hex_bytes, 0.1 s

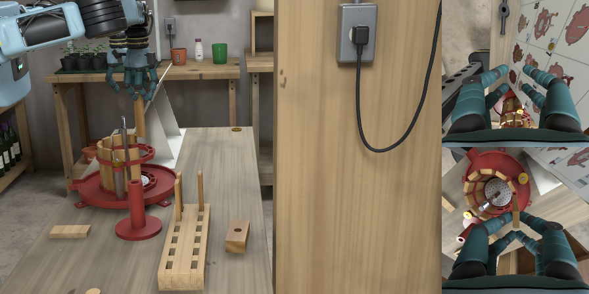R -228 329 1394, 1 100 1, 52 -2 85, 4, tips 19 -9 130, 19 11 131, -19 6 130, -19 -4 130. L -336 366 1671, 0 100 0, 99 0 17, 21, tips 18 19 131, 19 -18 131, -19 -19 131, -19 19 131. Base. Camera 596, -1 33 94, 100 3 0

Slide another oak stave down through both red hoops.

7FD7F8856800800800FFF800800800800800800800800800800800800800800800800800800CE0800800800800800800800800800800800800800800800
